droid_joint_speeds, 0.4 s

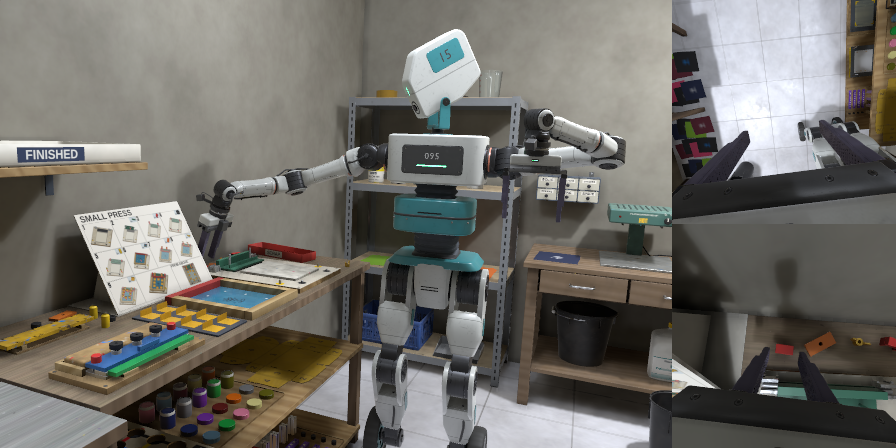R joints 8 69 -1 65 -132 83 76, 339 -756 844, -6 -35 -93, -99 13 1, 53. L joints 112 70 -91 114 -75 105 -134, 380 330 1079, 0 0 -100, 0 -100 0, 128. Torso joints 385. Base. Camera 1981 373 1275, -92 -35 -15, -36 93 3

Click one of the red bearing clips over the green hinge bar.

[0.00, -0.02, -0.02, -0.03, -0.01, -0.04, -0.01, 0.59, 0.00, 0.00, 0.00, 0.00, 0.00, 0.00, 0.00, 0.00, 0.000, 0.000, 0.000, 0.000]
